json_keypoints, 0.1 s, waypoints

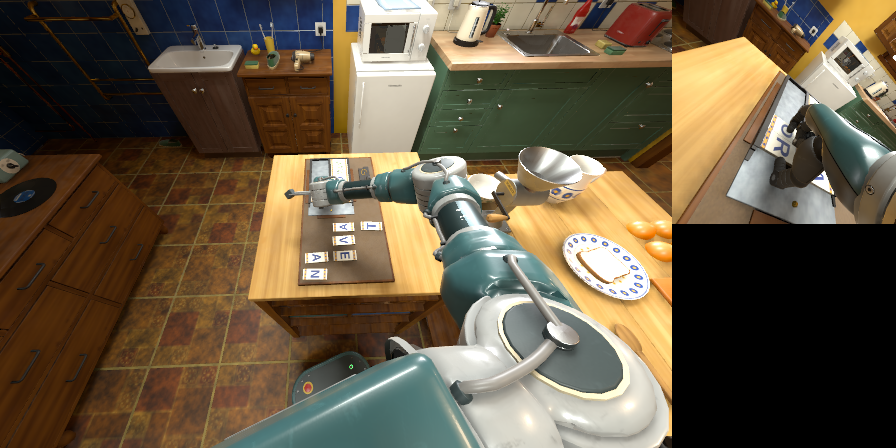R 675 -191 18, 16 -6 -99, 93 -33 17, 27, tips 16 18 106, 16 75 107, 7 44 73, -10 40 64, -22 40 58. Base. Head -22 56. Camera 121 -31 682, 52 -21 -83, -38 -93 0
{"arm": {"points": [655.8, -183.8, 135.8, 653.3, -183.2, 13.6, 696.9, -198.5, 21.6], "thumb": [15.9, 17.8, 106.3], "index": [16.3, 75.4, 106.9], "middle": [6.7, 43.9, 72.6], "ring": [-9.7, 40.5, 63.7], "little": [-21.7, 39.9, 57.6]}, "base": [0.0, 0.0, 0.000], "head": [-0.385, 0.973]}

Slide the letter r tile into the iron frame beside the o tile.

{"arm": {"points": [665.1, -188.5, 144.3, 662.9, -188.1, 22.0, 707.0, -203.5, 30.4], "thumb": [15.9, 18.5, 106.3], "index": [16.2, 75.5, 106.9], "middle": [6.7, 43.9, 72.8], "ring": [-9.7, 40.4, 63.9], "little": [-21.5, 39.9, 57.9]}, "base": [0.0, 0.1, 0.000], "head": [-0.377, 0.970]}
